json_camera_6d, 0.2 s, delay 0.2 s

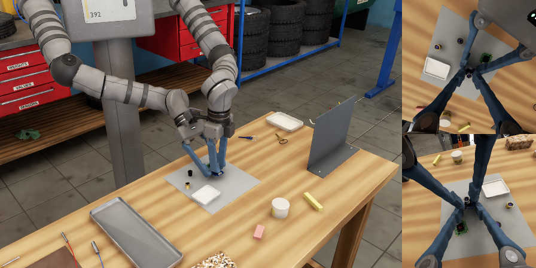R 36 109 1120, 50 85 -17, -76 34 -55, 31. L 51 94 1093, 1 86 52, 49 -45 74, 20. Camera 1414, 0 -86 -52
{"right": {"position": [0.036, 0.109, 1.120], "rotation": [0.412, -0.405, -0.817, -0.764, 0.335, -0.551], "gripper": 0.031}, "left": {"position": [0.051, 0.094, 1.093], "rotation": [-0.870, -0.250, 0.425, 0.493, -0.452, 0.743], "gripper": 0.020}}

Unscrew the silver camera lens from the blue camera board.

{"right": {"position": [0.036, 0.109, 1.120], "rotation": [0.411, -0.404, -0.817, -0.764, 0.337, -0.551], "gripper": 0.000}, "left": {"position": [0.050, 0.093, 1.092], "rotation": [0.035, -0.516, 0.856, 0.999, 0.013, -0.033], "gripper": 0.020}}
